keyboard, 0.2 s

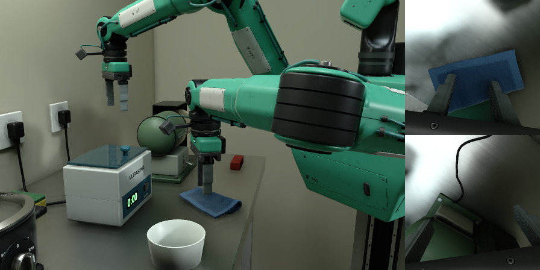R -249 148 1057, 0 100 0, -51 0 86, 110. L 7 299 798, 0 100 0, -23 0 97, 46. Camera 351, 0 22 98, 100 -1 0

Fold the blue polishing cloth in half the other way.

L> a5 f1 s4 e16
